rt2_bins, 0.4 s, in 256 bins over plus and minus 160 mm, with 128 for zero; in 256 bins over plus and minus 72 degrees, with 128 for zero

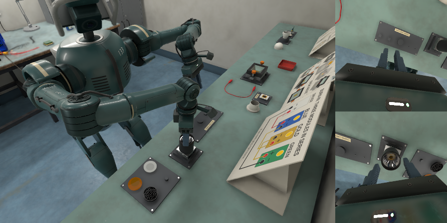R 456 35 117, 2 1 -100, 53 -85 0, 66. L 353 272 158, 34 5 -94, 14 -99 0, 18. Base. Camera 728 -381 671, -49 57 -66, 77 63 -3

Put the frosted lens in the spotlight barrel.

0 103 87 136 132 122 123 115 128 128 128 128 128 128 212 128 128 128
